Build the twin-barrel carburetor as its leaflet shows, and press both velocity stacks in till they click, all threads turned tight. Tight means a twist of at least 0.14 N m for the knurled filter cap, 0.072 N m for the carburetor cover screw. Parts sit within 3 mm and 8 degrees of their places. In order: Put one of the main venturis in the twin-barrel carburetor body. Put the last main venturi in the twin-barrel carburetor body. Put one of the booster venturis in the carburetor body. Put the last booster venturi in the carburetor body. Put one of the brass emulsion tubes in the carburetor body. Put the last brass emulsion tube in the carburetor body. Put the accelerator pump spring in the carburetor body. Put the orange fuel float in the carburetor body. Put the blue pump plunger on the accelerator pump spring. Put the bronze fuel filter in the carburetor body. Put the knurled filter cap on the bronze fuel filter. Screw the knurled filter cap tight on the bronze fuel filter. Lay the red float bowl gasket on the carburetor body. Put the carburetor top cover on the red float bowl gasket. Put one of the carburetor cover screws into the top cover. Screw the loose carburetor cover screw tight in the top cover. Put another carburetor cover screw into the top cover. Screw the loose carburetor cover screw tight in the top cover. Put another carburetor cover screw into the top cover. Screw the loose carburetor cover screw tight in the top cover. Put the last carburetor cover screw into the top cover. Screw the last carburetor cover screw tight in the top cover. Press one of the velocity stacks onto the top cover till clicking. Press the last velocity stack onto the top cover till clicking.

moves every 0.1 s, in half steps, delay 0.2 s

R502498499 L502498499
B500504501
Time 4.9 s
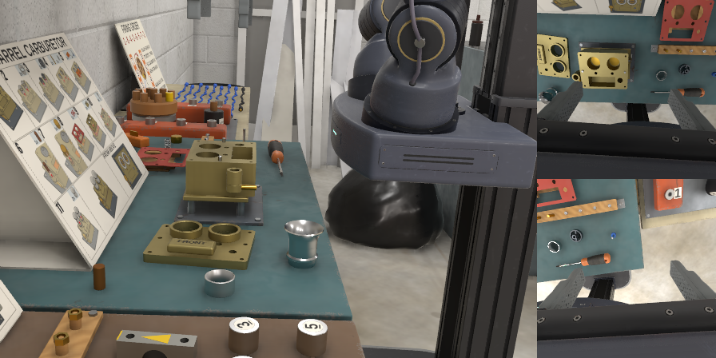C517 R487518596500600500504500600110e558429611 L472511503500600500504500600110e536431464

B501515503
B501529505
B501541507
B501551510
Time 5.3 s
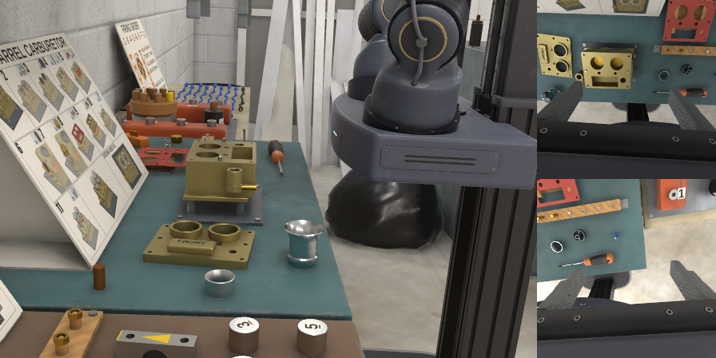C517 R486518589500600499503501600110e557429605 L471510496500600499503501600110e536431457

L503500497 B502556511
R503500501 B502558511
B501556511
B501552510
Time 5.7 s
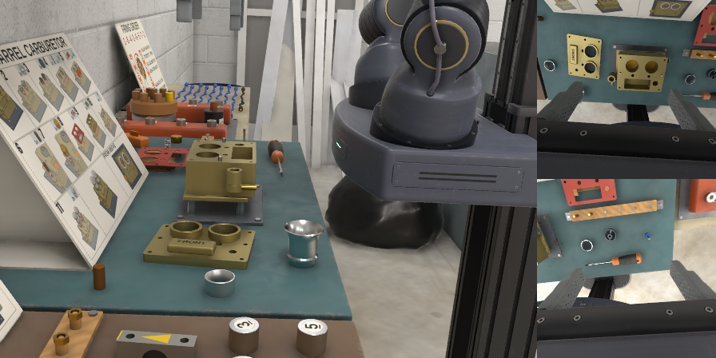C517 R483518561500600500500500600110e553429580 L471511468500600500500500600110e537431432

B501541508
B501531506
B501516503
hold
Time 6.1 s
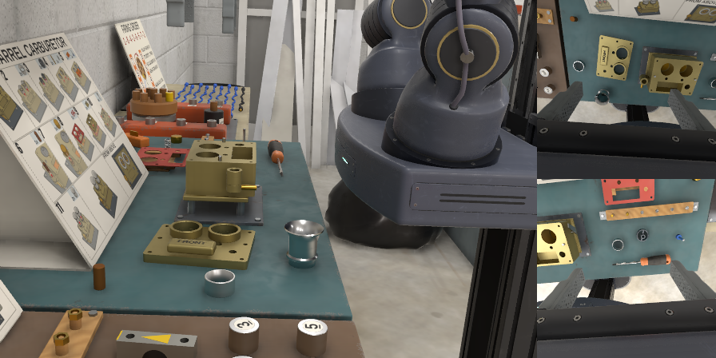C517 R481518540500600500497500600110e551429561 L472511446500600500497500600110e539431412

hold
hold
hold
hold
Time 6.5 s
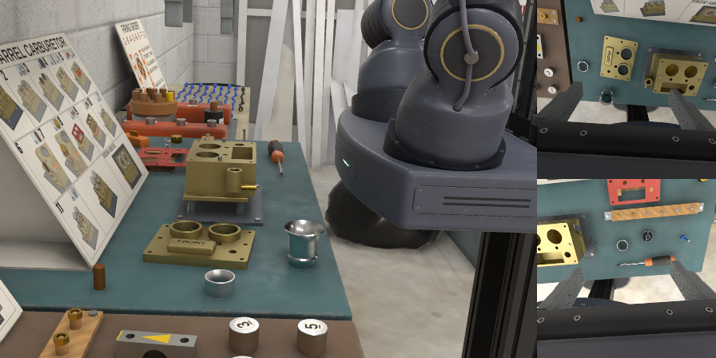C517 R481518539500600500497500600110e551429559 L472511446500600500497500600110e539431411

hold
hold
R508518499500500500460 L500500480
R514540496500500500460 L499500455
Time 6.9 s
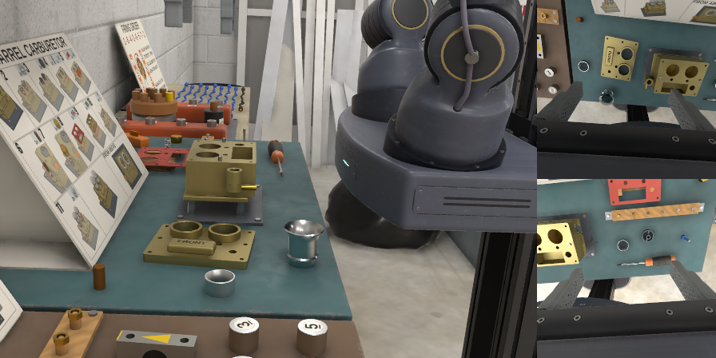C517 R481518539500600500497500600110e550429559 L472511445500600500497500600110e539431411

R517558495500500500460 L500504437
R519572494 L503512423
R519584494 L507516413
R521592493501500502460 L512518404
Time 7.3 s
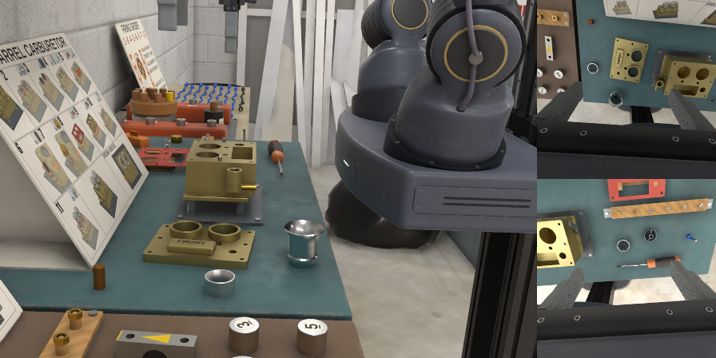C517 R484531538501600500497500600096e547430559 L471512432500600500497500600110e542431407

R522596495501500502469 L516518402
R524596494 L522520402
R522588495 L525520405
R517582495 L527520404
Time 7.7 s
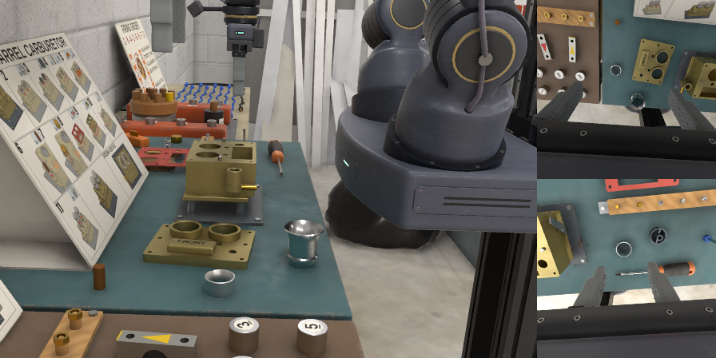C517 R489552537500600500497500600051e534432557 L474517411500600500497500600110e547431403

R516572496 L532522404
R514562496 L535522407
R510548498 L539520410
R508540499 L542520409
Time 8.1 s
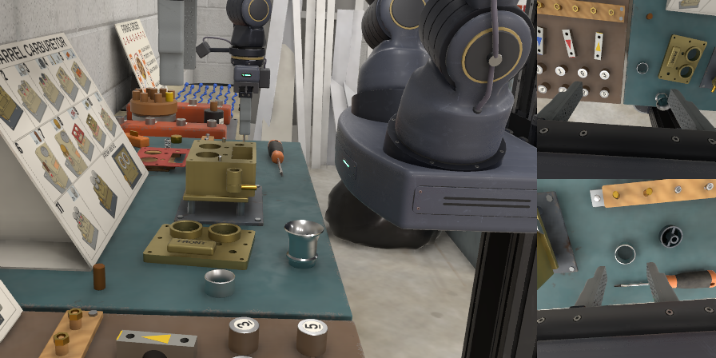C517 R492569536500600500497500600051e519438552 L481522390500600500497500600110e551431401

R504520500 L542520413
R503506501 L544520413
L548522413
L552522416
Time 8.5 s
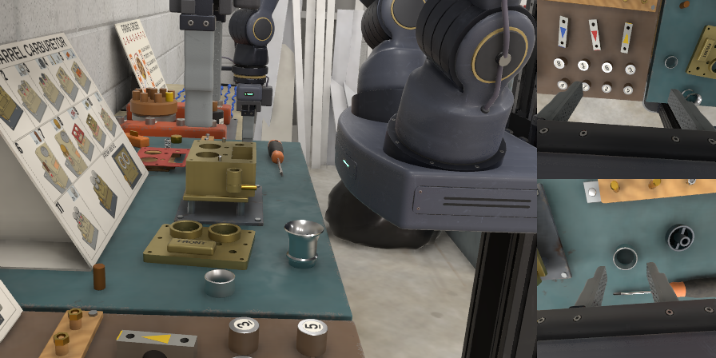C517 R493574536500600500497500600051e513441549 L490526370500600500497500600110e553431399

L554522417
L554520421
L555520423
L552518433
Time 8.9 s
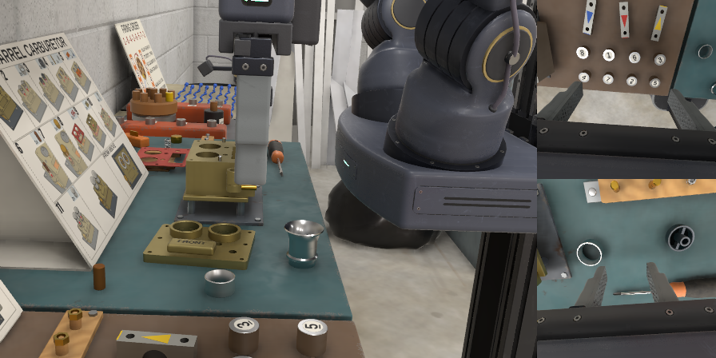C517 R493574536500600500497500600051e513441549 L501532351500600500497500600110e551433396

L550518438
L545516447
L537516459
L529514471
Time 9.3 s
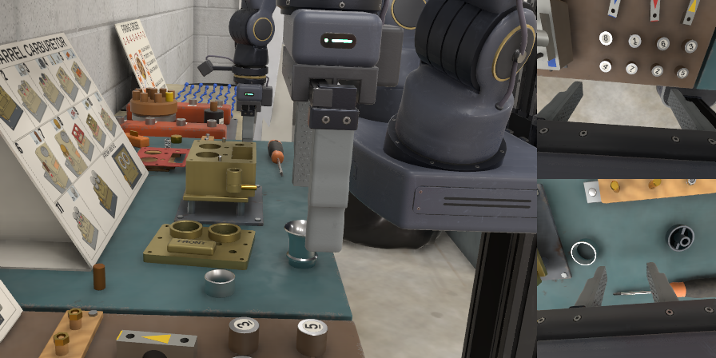C517 R493574536500600500497500600051e513441549 L512536338500600500497500600110e549435392

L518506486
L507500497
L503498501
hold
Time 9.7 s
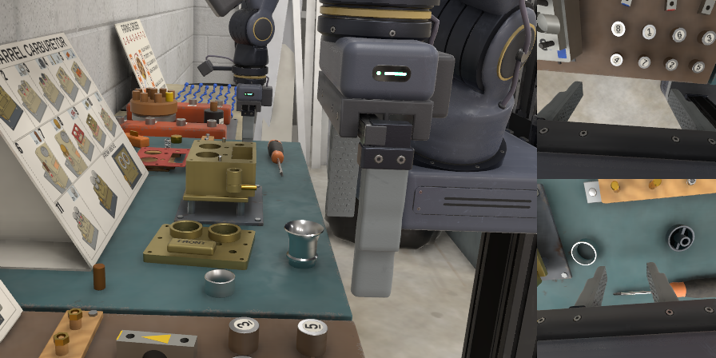C517 R493574536500600500497500600051e513441549 L516538333500600500497500600110e548436390

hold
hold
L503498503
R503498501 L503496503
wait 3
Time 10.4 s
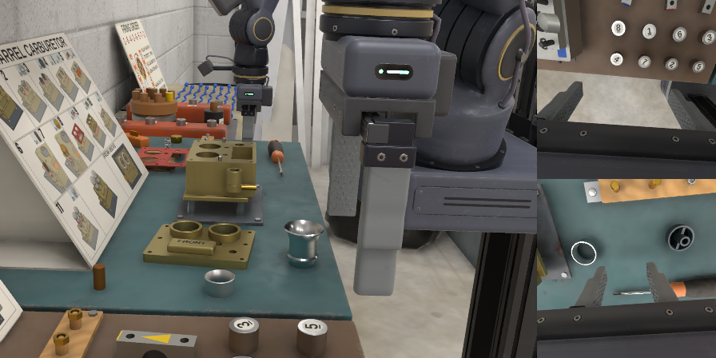C517 R493574536500600500497500600051e513441549 L516538334500600500497500600110e548436391

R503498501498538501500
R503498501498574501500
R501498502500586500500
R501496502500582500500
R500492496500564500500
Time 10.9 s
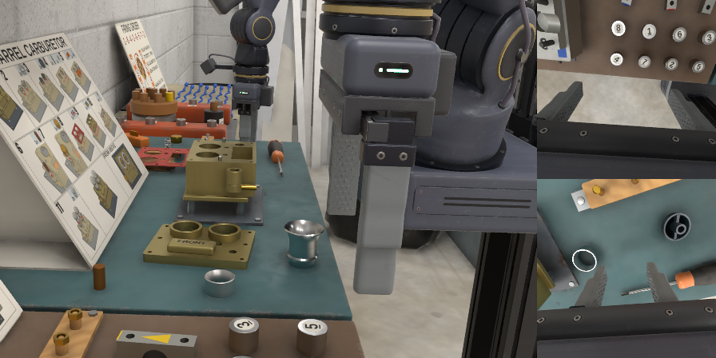C517 R493574536500600500533500595051e513440545 L516538334500600500497500600110e548436391

R499488487500542500500
R495490478500534500500
R494494470500534500500
R493498466500534500500
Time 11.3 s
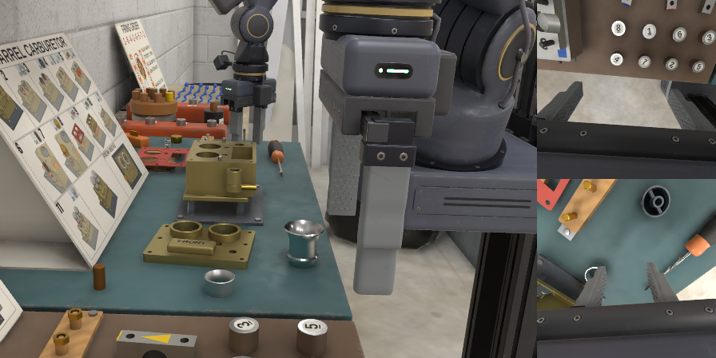C517 R492572533500600500570500571051e514438540 L516538334500600500497500600110e548436391

R491500463500536500500
R494504464500536500500
R493508468499534503500
R494512476499532503500
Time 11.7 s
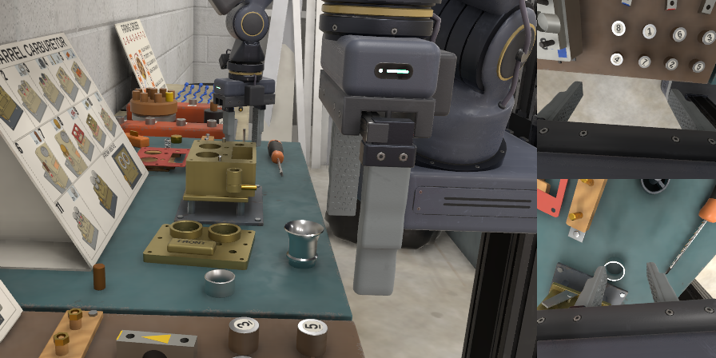C517 R490572525500600500587500549051e513439531 L516538333500600500497500600110e548436391

R498514484500528500500
R501508491500516500500
hold
hold
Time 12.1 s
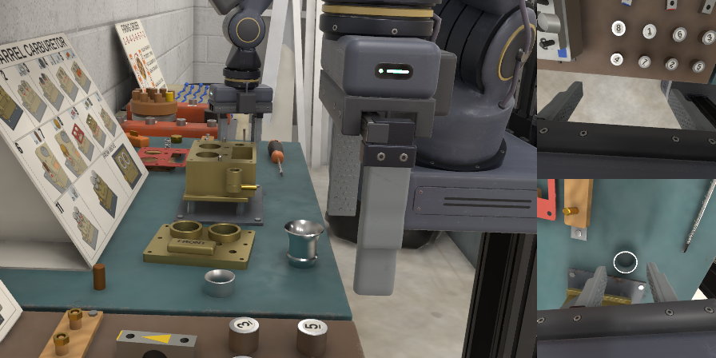C517 R489575520500600501596500528051e511441525 L516538333500600500497500600110e548436391

hold
R501516502
R501530502
R501532502
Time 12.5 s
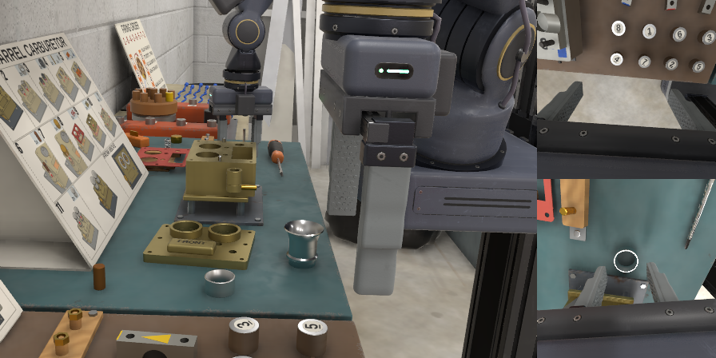C517 R489575520499600501596500528051e509442524 L516538333500600500497500600110e548436391

R501530502
R503526503
R503518501
R503508501
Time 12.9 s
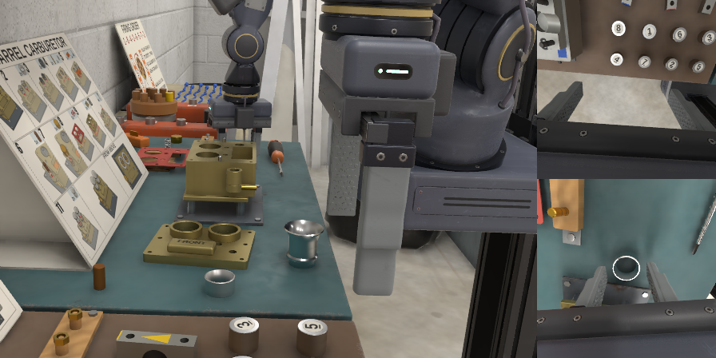C517 R489582520500600501596500528051e503447523 L516538333500600500497500600110e548436391

R501502502
hold
hold
R503500501498500501460
R503500501498500501460
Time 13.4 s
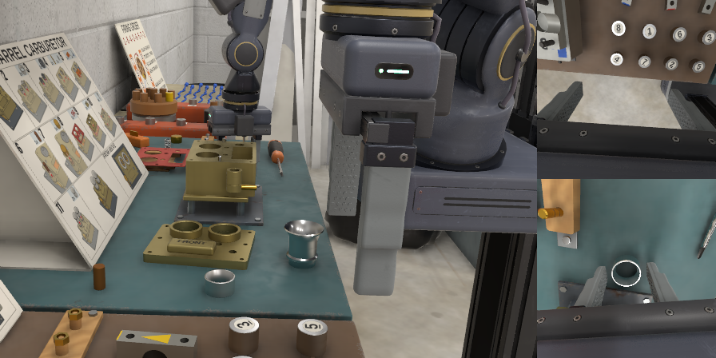C517 R489584520499600501596500528051e502448522 L516538333500600500497500600110e548436391

R502498504500500500460
R501498502
hold
hold
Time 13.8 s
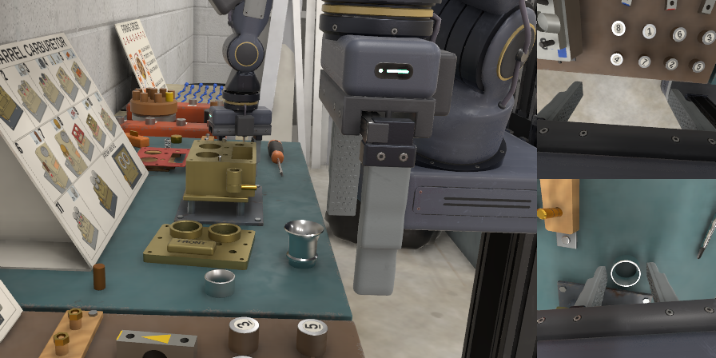C517 R489584520499600500596501528051e502448523 L516538333500600500497500600110e548436391

hold
R503500501500500500460
hold
hold
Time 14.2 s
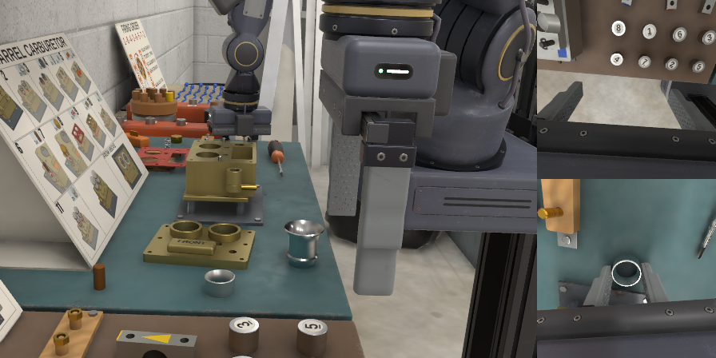C517 R489584520499600500596501528036e502448523 L516538333500600500497500600110e548436391

R502496504
R501480502
R502462499
R500444496
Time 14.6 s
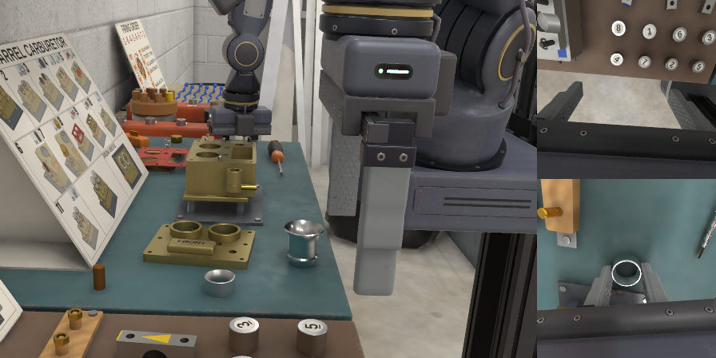C517 R489583520500600500596500528036e504447523 L516538333500600500497500600110e548436391

R495430489
R490420476e568452513
R485416463
R479420450
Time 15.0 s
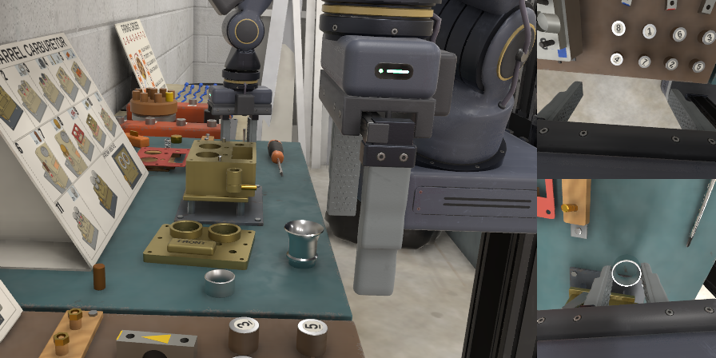C517 R488570518499600500596501528036e517437525 L516538333500600500497500600110e548436391

R477432438
R475452435
R474468433
R479492444
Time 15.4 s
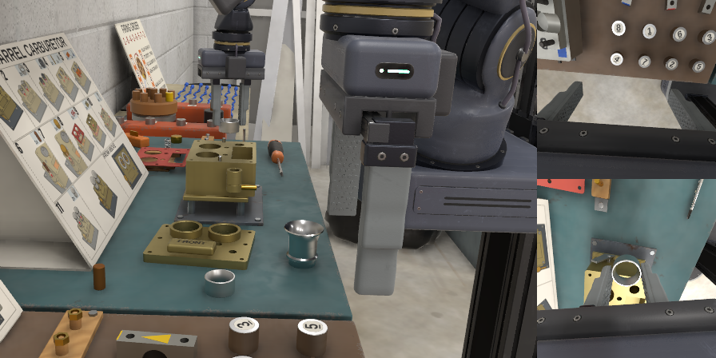C517 R483554506499600500596501528036e526432523 L516538333500600500497500600110e548436391

R482510458
R489522474
R498524490
R501516497
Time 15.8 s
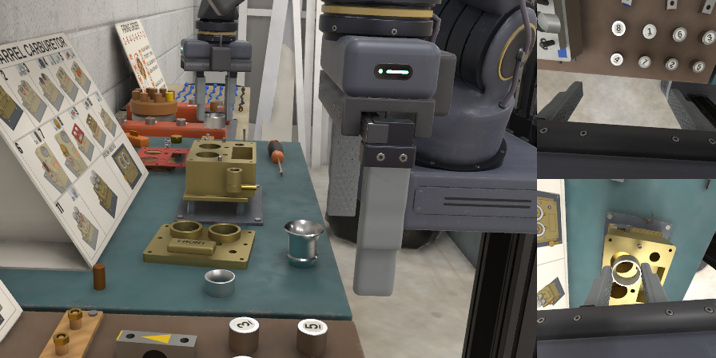C517 R478553494500600501596500528036e523435516 L516538333500600500497500600110e548436391

hold
hold
hold
R500508504
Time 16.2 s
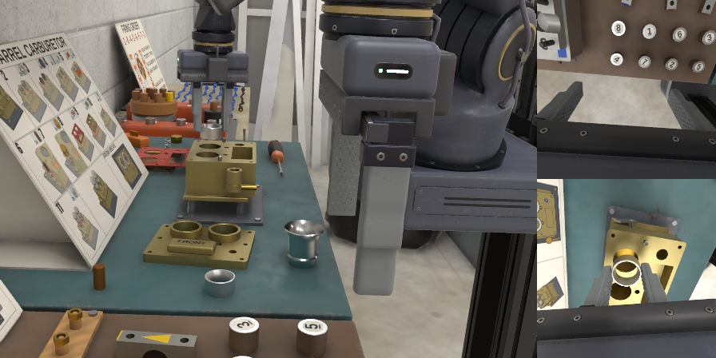C517 R478556493499600500596500528036e522436515 L516538333500600500497500600110e548436391

R498514505
R500514504
R501512502
R503506501
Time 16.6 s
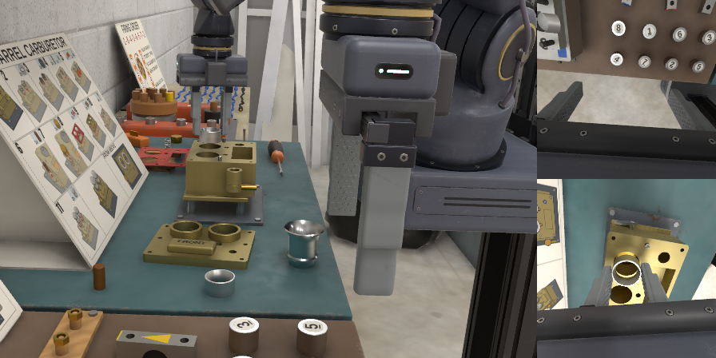C517 R478559494500600500596500528036e520437514 L516538333500600500497500600110e548436391

hold
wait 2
R503500501
R503502501
R503504501
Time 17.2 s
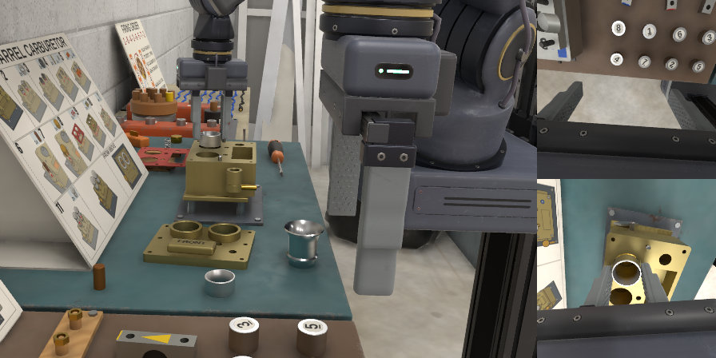C517 R478560494499600500596500528036e519437513 L516538333500600500497500600110e548436391

R501504502
R502504504
hold
hold
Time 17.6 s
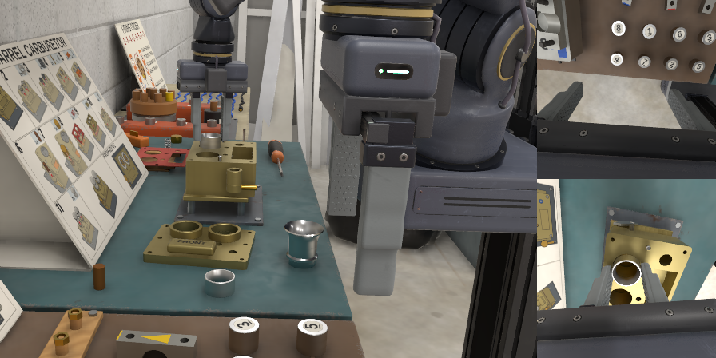C517 R478561494499600500596500528036e519438513 L516538333500600500497500600110e548436391

R503500501
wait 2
R501506502
R501514502
hold
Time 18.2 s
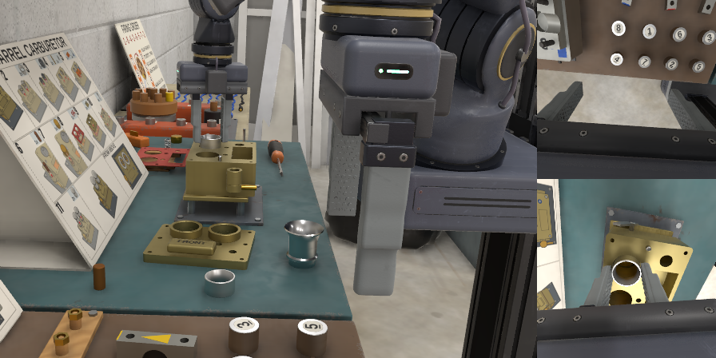C517 R478561494499600500596500528036e518438513 L516538333500600500497500600110e548436391

hold
hold
R503500503500500500510
R501500502500500500507
hold
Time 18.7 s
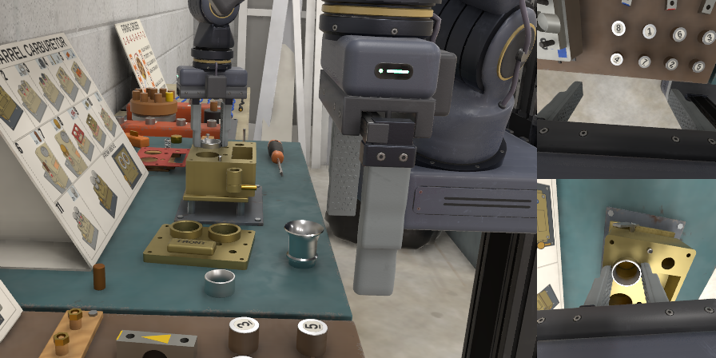C517 R478563494499600500596500528036e517439512 L516538333500600500497500600110e548436391

hold
R503496501
R504480498500498500500
R504466494500492500500
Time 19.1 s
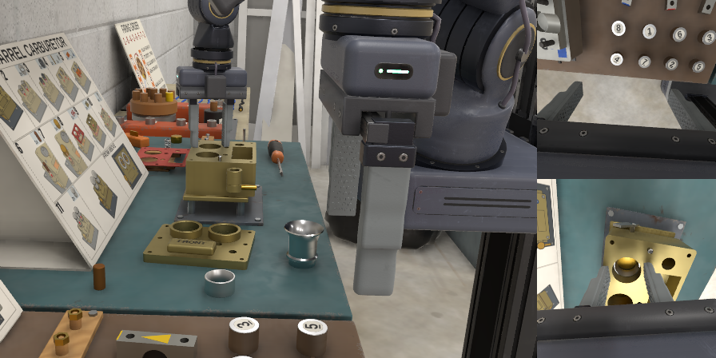C517 R478563494500600500596500528043e517439512 L516538333500600500497500600110e548436391

R505470481500480500500
R507480465500470500500
R509490449500466500500
R512496434500464500500
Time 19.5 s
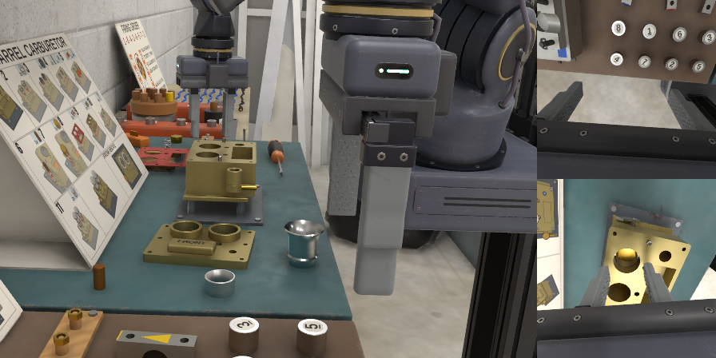C517 R479558490500600500593500538043e521437513 L516538334500600500497500600110e548436391

R513502423500464500500
R514506414500464500500
R516508409500464500500
R517512404498466501500
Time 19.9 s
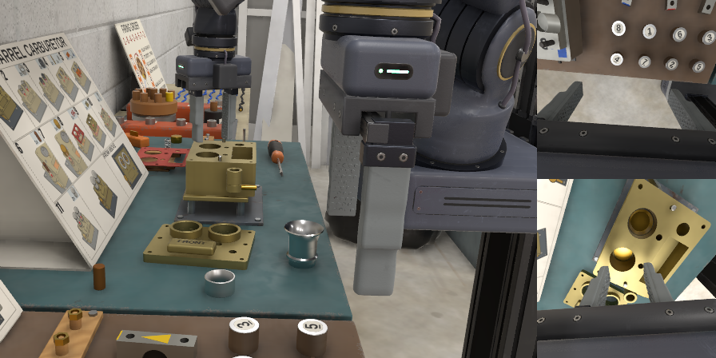C517 R481558474500600501579500562043e520439505 L516538333500600500497500600110e548436391

R517514404497466499500
R517518400497466499500
R516518402500468500500
R516520402500468500500
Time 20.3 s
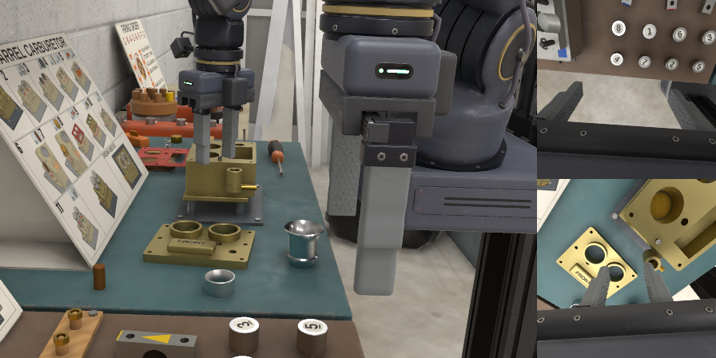C517 R484561453500600500559500580043e519446493 L516538333500600500497500600110e548436391

R517524404498466501500
R517526406498464501500
R516526413498466501500
R513526421498466501500
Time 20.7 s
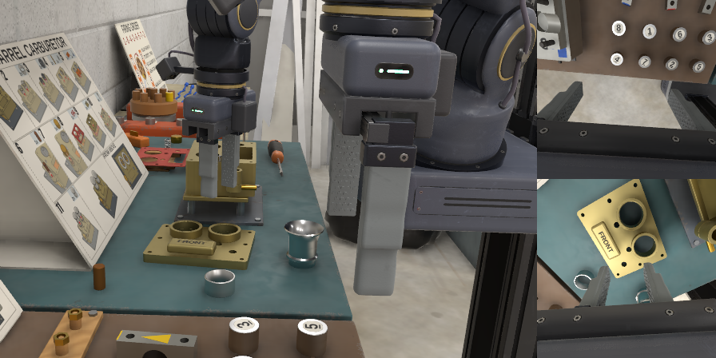C517 R487566431500600501537499593043e518457480 L516538333500600500497500600110e548436391

R510528431498464501500
R511528443500464500500
R508526462500472500500
R506526474498480501500
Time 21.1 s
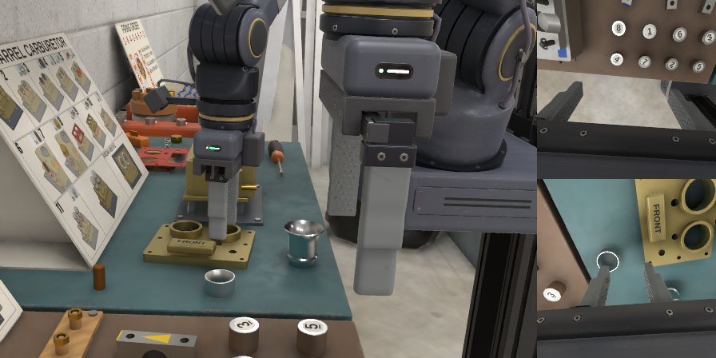C517 R490572414500600500511500599043e517469471 L516538333500600500497500600110e548436391

R504516488
R501502497498498501500
hold
hold
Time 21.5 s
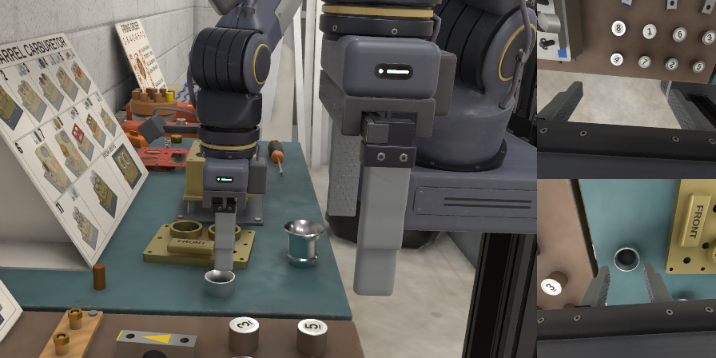C517 R491577409500600500498500600043e517474469 L516538333500600500497500600110e548436391

R497516503500500500508
R493532505
R496536506
R499526503
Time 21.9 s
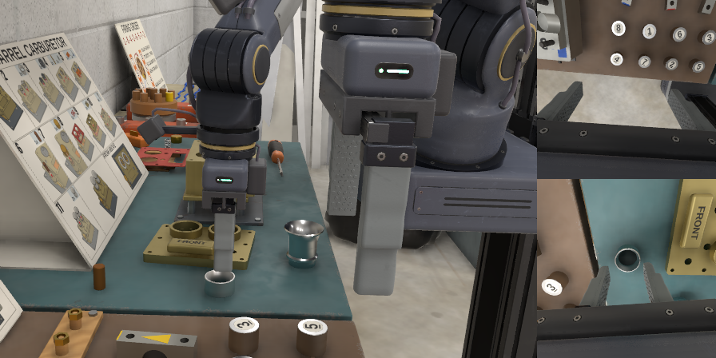C517 R490579409500600500498500600043e516476468 L516538333500600500497500600110e548436391

R501512502
R501502502
hold
hold
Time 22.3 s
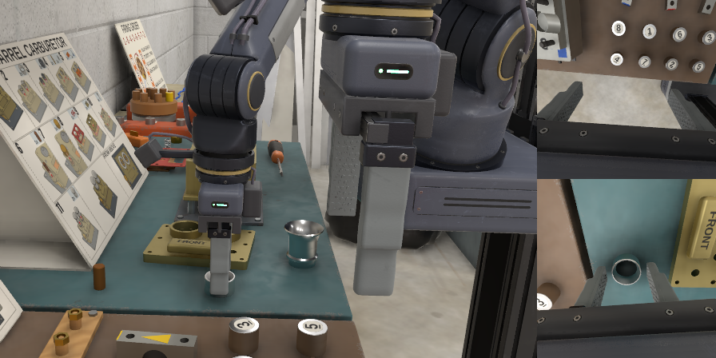C517 R489584409500600500498500600051e515478467 L516538333500600500497500600110e548436391

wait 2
R501498502500500500460
R501498502500500500460
R503500503500500500460
hold
R503498501500500500460
R501498502500500500490
R500490506500500500490
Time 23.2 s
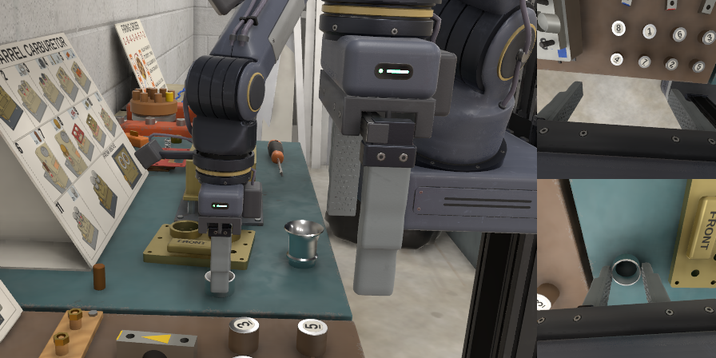C517 R489584410500600500498500600036e515479467 L516538333500600500497500600110e548436391

R500478515500500500490
R497466529
R493460546
R491458562e487446547
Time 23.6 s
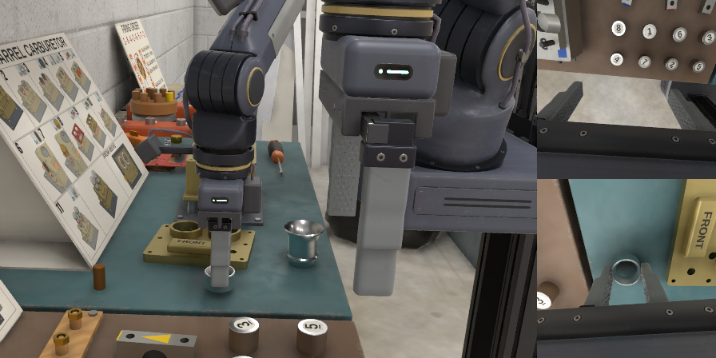C517 R489581412500600500498500600036e515474470 L516538333500600500497500600110e548436391

R490454576
R490450584
R489450589
R489454587
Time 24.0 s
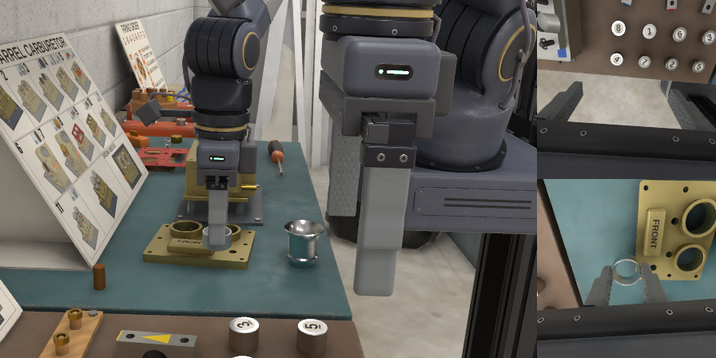C517 R487572426500600500498500600036e513460482 L516538333500600500497500600110e548436391

R487456588
R486456592
R487458594
R488462592
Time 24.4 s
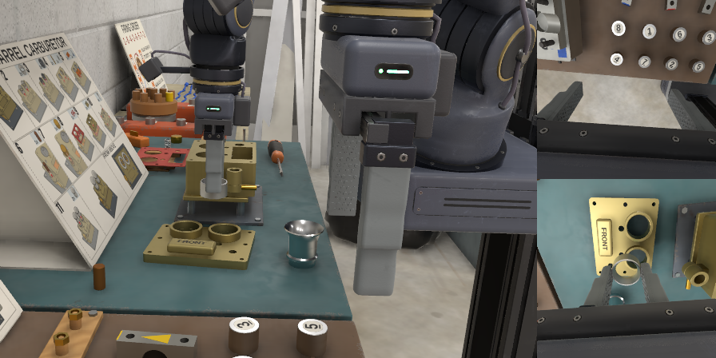C517 R484562445500600500498500600036e513448497 L516538333500600500497500600110e548436391

R489468589
R489476587
R489484578
R491496567
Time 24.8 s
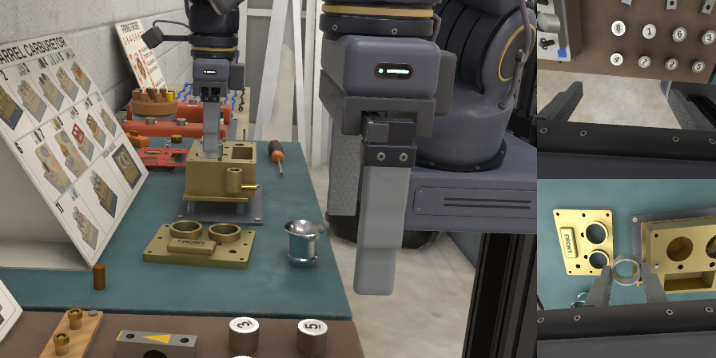C517 R481554465500600500498500600036e515440513 L516538333500600500497500600110e548436391

R492512553
R496522538
R500526520
R500520506
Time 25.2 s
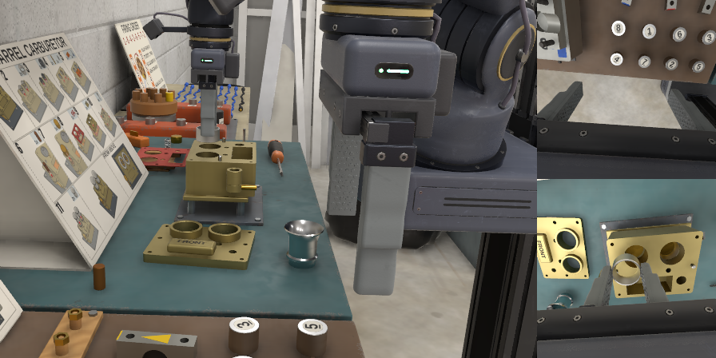C517 R478555478500600500498500600036e514439519 L516538333500600500497500600110e548436391

R502510504
hold
hold
hold
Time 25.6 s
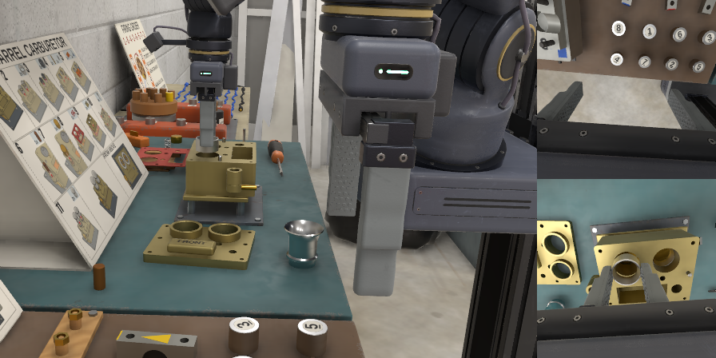C517 R478559480500600500498500600036e513441518 L516538333500600500497500600110e548436391

R503506501
R503512501
R503510501
R501506502
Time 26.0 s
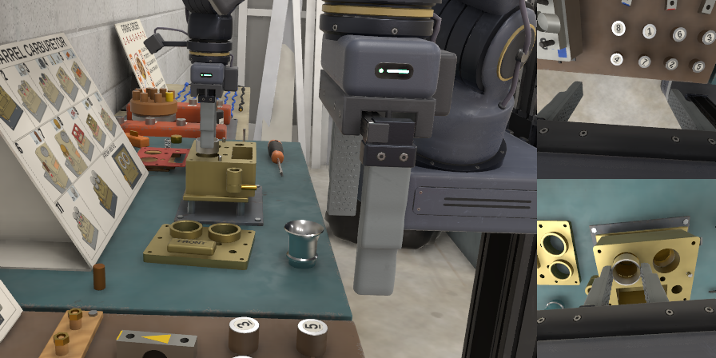C517 R478560480500600500498500600036e512441517 L516538333500600500497500600110e548436391

R501504502
R501504502
hold
hold
